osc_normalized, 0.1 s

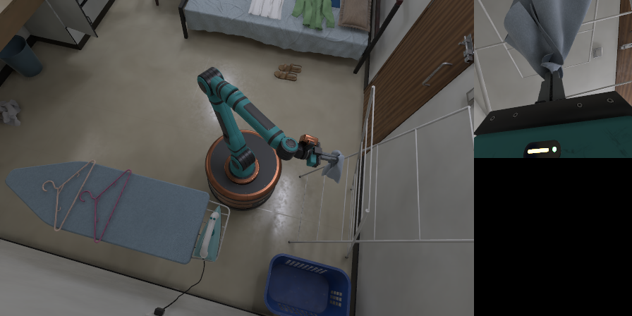R 180 435 1164, -13 98 -18, -99 -13 0, 2. Camera 750 101 2223, -39 -8 -92, -25 97 2

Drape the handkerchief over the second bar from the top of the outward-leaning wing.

[0.001, 0.005, 0.001, 0.000, 0.000, 0.000, 1.00]
